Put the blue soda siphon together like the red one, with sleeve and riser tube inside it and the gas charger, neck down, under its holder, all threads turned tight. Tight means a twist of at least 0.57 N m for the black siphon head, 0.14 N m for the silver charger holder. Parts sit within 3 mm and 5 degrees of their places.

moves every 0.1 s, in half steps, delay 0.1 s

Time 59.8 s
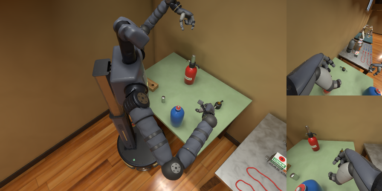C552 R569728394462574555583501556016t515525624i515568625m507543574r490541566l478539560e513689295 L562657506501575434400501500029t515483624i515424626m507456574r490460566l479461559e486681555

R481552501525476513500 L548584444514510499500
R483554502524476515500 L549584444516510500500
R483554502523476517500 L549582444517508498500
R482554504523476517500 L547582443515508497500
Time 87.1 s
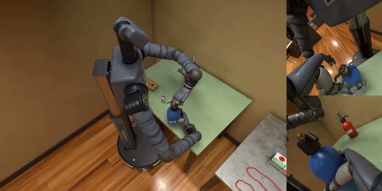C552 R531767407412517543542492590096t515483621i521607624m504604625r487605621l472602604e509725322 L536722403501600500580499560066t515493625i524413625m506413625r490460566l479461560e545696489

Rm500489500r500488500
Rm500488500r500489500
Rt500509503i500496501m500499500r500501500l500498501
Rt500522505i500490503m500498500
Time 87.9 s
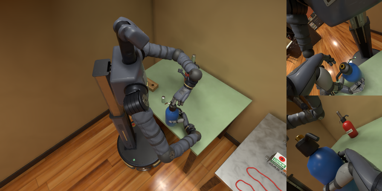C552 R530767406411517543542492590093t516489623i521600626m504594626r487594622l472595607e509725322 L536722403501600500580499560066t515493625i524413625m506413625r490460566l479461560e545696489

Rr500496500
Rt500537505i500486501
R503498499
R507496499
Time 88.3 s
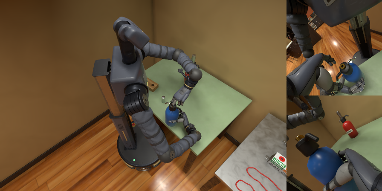C552 R530767407411517543542492590092t515488623i520595626m504594625r487593622l472591609e509725322 L536722403501600500580499560066t515493625i524413625m506413625r490460566l479461560e545696489

R514496499t499536504
R521496500
R523496499
R523496499
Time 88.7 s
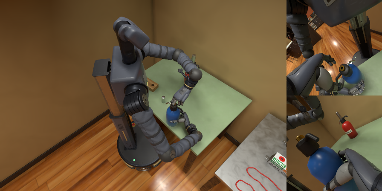C552 R533766406411517543542492590092t514488623i520596626m504595625r487594621l472590609e511725323 L536722403501600500580499560066t515493625i524413625m506413625r490460566l479461560e545696489

R523498496
R522498498t501534504i501484501m501482498r501495501
R519500499
R514500499t500527504i501487501m500486499r501496500
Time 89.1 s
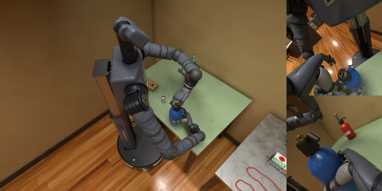C552 R537766406411517543542492590092t514489623i520596626m504595625r487594622l472590609e513725325 L536722403501600500580499560066t515493625i524413625m506413625r490460566l479461560e545696489

R507500499t500510503i500495501m500494500r500499500
Rt500499500i500501500m500501500r500501500l500501500
Rt500499499i500502500m500502500r500502500l500502499
Rt500498499i500500501m500503500r500503500l500503499
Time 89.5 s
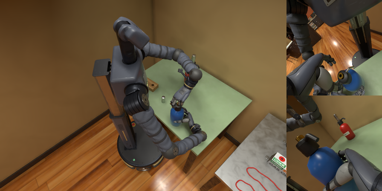C552 R539766406411517543542492590096t514485622i520598625m504596625r487595622l472590609e515725327 L536722403501600500580499560066t515493625i524413625m506413625r490460566l479461560e545696489

Rt500498498i500503500m500504500r500504500l500505498
Rt500492495i500514494m500519494r500517496l499513494
Rt500490493i500514493m500516495l499520489
Rt500495497i501512494m500511496r500513495
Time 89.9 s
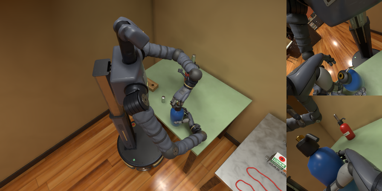C552 R539766406411517543542492590096t515479618i520608623m504609623r487607620l472598606e515725327 L536722403501600500580499560066t515493625i524413625m506413625r490460566l479461560e545696489

Rt500501501i501505498
Rt500504502
Rt499503501i500499500r501501500l500503498
Rt501501500i500499500
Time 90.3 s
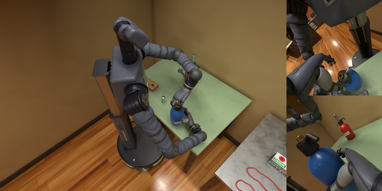C552 R539766406411517543542492590096t515478618i521616619m504615620r487616616l472611598e515725327 L536722403501600500580499560066t515493625i524413625m506413625r490460566l479461560e545696489

hold
Rt501500500
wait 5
R496500500t500502501i500499500r500499500l500499501
R494500499t500506502i500497501m500498500
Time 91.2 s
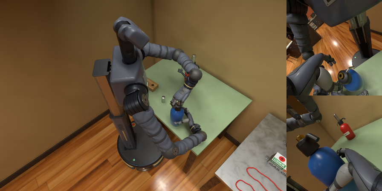C552 R539767406411517543542492590096t515479618i521615619m504615620r488616617l472613596e515725327 L536722403501600500580499560066t515493625i524413625m506413625r490460566l479461560e545696489

R488500498t500501501i500499500m500499500e497494489
R485500499t500504502i500498501m500499501r500497502l500497502
R487500500t500500501i500499502m500498502
R491500500
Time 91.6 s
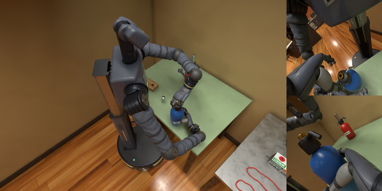C552 R537767405411517543542492590096t515482619i521613619m504614620r488614617l472611597e514724325 L536722403501600500580499560066t515493625i524413625m506413625r490460566l479461560e545695489

R496500500t500502501i500500499
Rt500506502i500497500m500499500r500496502l500497503
Rt500499500i500498501m500500501r499500500l500500501
R498500499t500500501m500496502r500497502l500496503
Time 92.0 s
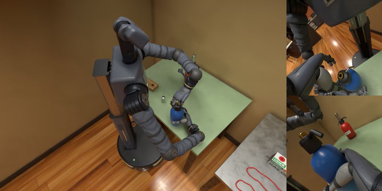C552 R536767406411517543542492590096t515485621i521611620m504612622r488611619l472609599e513724324 L536722403501600500580499560066t515493625i524413625m506413625r490460566l479461560e545696489

Rt500508503i500494504m500488503r500490502l500491505
Rt500511503i500502499m500488502r500488502l500490506
Rt500511502i500502498m500490501r500490501l500492504
Rt500496499m500487501r500487500
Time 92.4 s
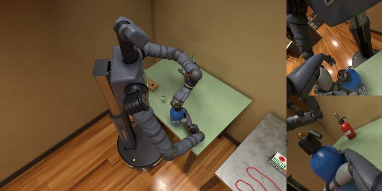C552 R536767406411517543542492590096t515489623i521613621m504601625r488601621l472600605e513724324 L536722404501600500580499560066t515493625i524413625m506413625r490460566l479461560e545696489

Rt499498499i500492503m500498500r500499500l501500500
Rt500513502i500484505m500497500l500501500
Rt500531504i500484505m500497500r500505500l500501500
Rt500535503i499486504m500493500r500498500
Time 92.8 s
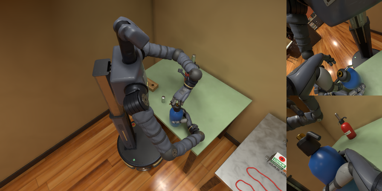C552 R536766406411517543542492590096t516487622i521607624m504596625r488597622l473598606e513724324 L536722404501600500580499560066t515493625i524413625m506413625r490460566l479461560e545696489

Rt500533503m500494500r500495501
Rt500530503
Rr500501500
Rr500499500
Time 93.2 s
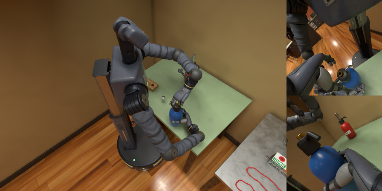C552 R536767405411517543542492590096t516491623i521607624m504597625r487596622l473597606e513724324 L536722403501600500580499560066t515493625i524413625m506413625r490460566l479461560e545696489

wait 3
Ri500487503r500498500 L499504502500494500500
L498510504500488500500
L497520505500482500500
Rt499530502r500499500 L497528505500480500500
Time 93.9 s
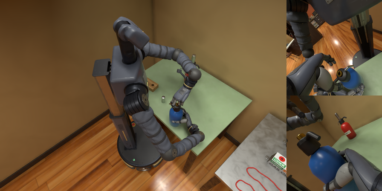C552 R536767405411517543542492590096t516491623i521608623m504597625r487596622l473597606e513724324 L536723404501600500576499565066t515493625i524413625m506413625r490460566l479461560e544696490

L498532504500486500500
L499532502
L500532500499498502500
L500530500t500496500i500504500m500504500
